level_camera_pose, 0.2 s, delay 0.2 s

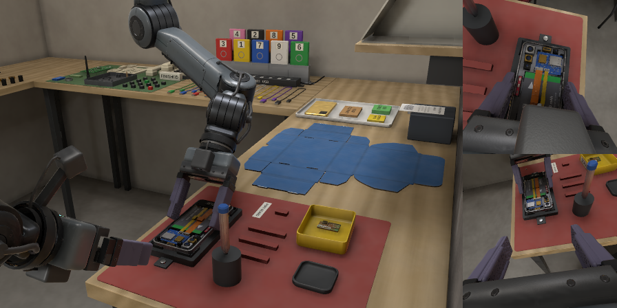R -166 323 494, 36 57 73, 90 1 -44, 90. L -75 393 681, -30 73 -61, -90 1 44, 76. Base. Camera 426, -1 37 93, 100 2 0
R458581373536557573590501456090 L481598420470573439410501544076 B500500500

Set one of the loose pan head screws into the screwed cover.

R458581374 L481595420470573439410501544066
